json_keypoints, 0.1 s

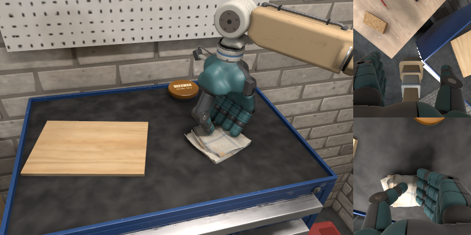R 422 -572 989, 1 5 -100, -42 -91 -5, 23, tips 0 -26 180, 43 23 183, 14 23 183, -14 23 183, -43 23 183. L 653 -24 1134, 0 0 -100, 0 -100 0, 156, tips 0 97 180, 43 -93 183, 14 -93 183, -14 -93 183, -43 -93 183. Camera 230 3 1456, 38 -70 -61, -86 -50 4
{"right": {"points": [421.1, -577.3, 1109.2, 431.1, -552.1, 990.3, 412.9, -591.3, 988.4], "thumb": [0.0, -26.0, 179.9], "index": [42.7, 23.1, 183.0], "middle": [14.2, 23.1, 183.0], "ring": [-14.2, 23.1, 183.0], "little": [-42.7, 23.1, 183.0]}, "left": {"points": [652.9, -24.0, 1254.1, 653.0, -112.0, 1133.9, 652.3, 64.4, 1134.2], "thumb": [0.0, 96.6, 180.2], "index": [42.7, -93.4, 183.4], "middle": [14.2, -93.4, 183.4], "ring": [-14.2, -93.4, 183.4], "little": [-42.7, -93.4, 183.4]}}

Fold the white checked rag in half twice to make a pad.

{"right": {"points": [421.2, -577.7, 1105.6, 431.3, -551.4, 986.9, 412.6, -591.5, 984.7], "thumb": [0.0, -26.7, 180.1], "index": [42.7, 23.6, 183.2], "middle": [14.2, 23.6, 183.2], "ring": [-14.2, 23.6, 183.2], "little": [-42.7, 23.6, 183.2]}, "left": {"points": [653.1, -24.5, 1254.0, 653.1, -112.4, 1133.7, 652.5, 64.0, 1134.2]}}
